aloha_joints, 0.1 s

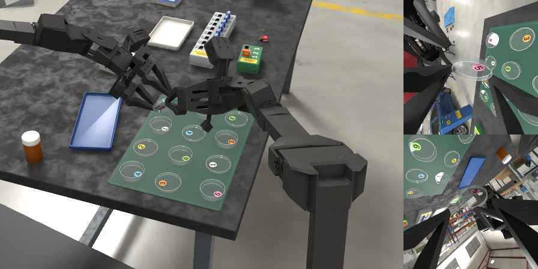R joints 36 20 90 66 36 -62, 460 -38 200, 23 84 -50, -86 41 31, 66. L joints 37 27 82 65 41 -3, 467 10 177, 15 -85 -51, 8 52 -85, 57. Camera -355 -474 873, 70 33 -64, 46 -88 5
[0.650, 0.475, 1.424, 1.131, 0.709, -0.053, 0.86, 0.637, 0.342, 1.568, 1.146, 0.631, -1.076, 1.00]

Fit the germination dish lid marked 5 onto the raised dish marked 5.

[0.650, 0.475, 1.424, 1.131, 0.709, -0.053, 0.79, 0.639, 0.354, 1.549, 1.113, 0.638, -1.042, 1.00]
